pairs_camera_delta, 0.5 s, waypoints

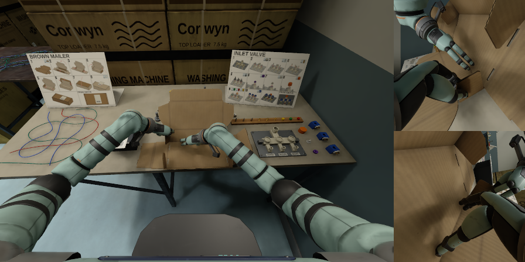R -22 60 712, -4 20 98, -100 0 -4, 81, tips 14 -11 103, 21 90 104, 4 90 105. L -142 19 687, 0 24 97, -100 1 -1, 0, tips 11 -34 104, 18 -43 106, 3 -44 104. Base. Head 0 49. Camera 1482, 0 -63 -77

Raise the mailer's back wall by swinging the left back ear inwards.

R: position x=+4 y=+5 z=+9 rotation rx=-0.1 ry=+1.8 rz=-1.0 grip=-8 thumb thumb_x=+1 thumb_y=+6 thumb_z=+2 index index_x=+0 index_y=-17 index_z=+4 middle middle_x=+0 middle_y=+0 middle_z=+0 | L: position x=+0 y=+30 z=-8 rotation rx=+13.8 ry=+0.0 rz=+0.4 grip=+1 thumb thumb_x=+7 thumb_y=-28 thumb_z=-15 index index_x=-2 index_y=+21 index_z=-11 middle middle_x=+1 middle_y=+7 middle_z=-3 | base forward=-1 left=+0 turn_left=+0.0
